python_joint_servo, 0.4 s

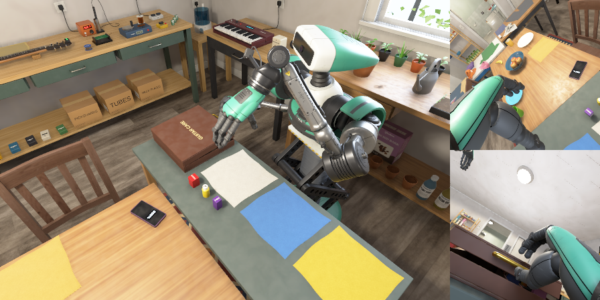R joints -26 -4 57 114 137 -72 -94, 293 -409 867, 89 32 -33, 32 7 94, 24, tips 15 28 124, 23 67 125, 6 66 126, -10 40 66, -21 39 60. L joints 114 33 -48 86 67 -115 40, 534 174 1244, 0 -1 -100, -100 0 0, 96, tips 15 12 123, 21 -106 124, 4 -106 125, -13 -107 122, -28 -104 102. Torso joints 194. Base. Camera 807 680 1717, -31 -66 -68, -89 46 -4
right.servo_j([-0.446, -0.074, 0.996, 1.992, 2.389, -1.254, -1.646])
right.gripper.move(0.024)
right.move_thumb(0.015, 0.028, 0.124)
right.move_index(0.023, 0.067, 0.125)
right.move_middle(0.006, 0.066, 0.126)
right.move_ring(-0.010, 0.040, 0.066)
right.move_little(-0.021, 0.039, 0.060)
left.servo_j([1.997, 0.583, -0.842, 1.502, 1.163, -2.003, 0.703])
left.gripper.move(0.096)
left.move_thumb(0.015, 0.012, 0.123)
left.move_index(0.021, -0.106, 0.124)
left.move_middle(0.004, -0.106, 0.125)
left.move_ring(-0.013, -0.107, 0.122)
left.move_little(-0.028, -0.104, 0.102)
torso.move(0.194)
base.move(0.000, 0.000, 0.000)

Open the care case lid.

right.servo_j([-0.470, -0.034, 0.933, 1.999, 2.416, -1.187, -1.686])
right.move_thumb(0.015, 0.027, 0.124)
right.move_ring(-0.011, 0.040, 0.066)
right.move_little(-0.021, 0.038, 0.060)
left.servo_j([2.001, 0.582, -0.842, 1.499, 1.163, -2.005, 0.701])
torso.move(0.193)
